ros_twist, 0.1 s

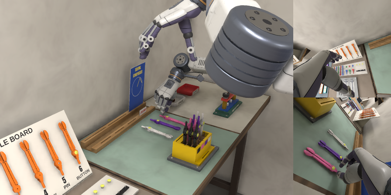R 579 -500 39, 16 -7 -99, 39 92 0, 4, tips 15 33 124, 16 61 126, 6 44 74, -10 40 66, -22 39 59. L 523 19 433, 0 0 -100, -100 0 0, 96, tips 15 12 123, 21 -106 124, 4 -106 125, -13 -107 122, -28 -104 102. Base. Camera 444 787 643, 15 -91 -39, -98 -18 4

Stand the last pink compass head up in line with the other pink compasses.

right_twist: {linear: {x: 0.002, y: -0.006, z: -0.056}, angular: {x: 0.00, y: 0.00, z: 0.00}}
right_gripper: {position: 0.009}
right_thumb: {thumb_x: -0.001, thumb_y: -0.020, thumb_z: 0.000}
right_index: {index_x: -0.005, index_y: 0.015, index_z: 0.000}
right_middle: {middle_x: 0.000, middle_y: 0.000, middle_z: 0.000}
right_ring: {ring_x: 0.000, ring_y: 0.000, ring_z: 0.000}
right_little: {little_x: 0.000, little_y: 0.000, little_z: 0.000}
left_twist: {linear: {x: 0.000, y: 0.000, z: 0.000}, angular: {x: 0.00, y: 0.00, z: 0.00}}
left_gripper: {position: 0.096}
left_thumb: {thumb_x: 0.000, thumb_y: 0.000, thumb_z: 0.000}
left_index: {index_x: 0.000, index_y: 0.000, index_z: 0.000}
left_middle: {middle_x: 0.000, middle_y: 0.000, middle_z: 0.000}
left_ring: {ring_x: 0.000, ring_y: 0.000, ring_z: 0.000}
left_little: {little_x: 0.000, little_y: 0.000, little_z: 0.000}
cmd_vel: {linear: {x: 0.000, y: 0.000}, angular: {z: 0.00}}
